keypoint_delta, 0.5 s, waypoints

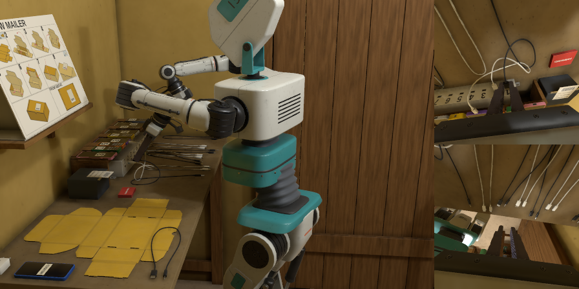R -86 546 1955, 48 88 -6, 12 0 99, 21. L -322 627 1800, -53 84 6, -13 -1 -99, 15. Base. Camera 703, 0 31 95, 100 2 0

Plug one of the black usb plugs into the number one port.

R500500500 L487528501502501516498500486 B500500500
